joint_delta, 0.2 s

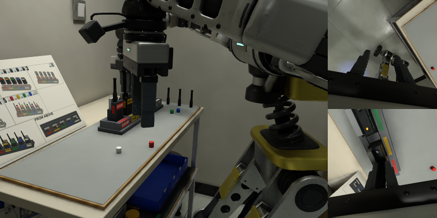R joints 116 45 -123 99 -74 74 163, 462 -236 954, 0 0 -100, -89 46 0, 14. L joints 101 77 -82 118 -78 106 62, 350 336 1039, 0 0 -100, 33 -94 0, 54. Torso joints 392. Base. Camera 312 781 1180, 0 -96 -28, -100 -2 4

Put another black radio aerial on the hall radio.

R500500500500500500500510 B500500500
